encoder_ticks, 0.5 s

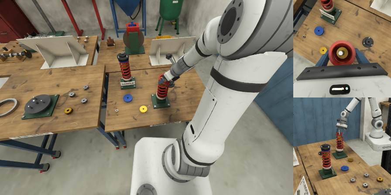R joints 3 12 129 51 28 89, 519 56 259, 35 34 -87, 70 -71 0, 77. Torso joints 503. Camera -6 153 784, 58 2 -81, 4 -100 0
2082,2185,3514,2626,2362,3060,77,503

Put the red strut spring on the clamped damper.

2078,2198,3515,2641,2354,3046,98,503
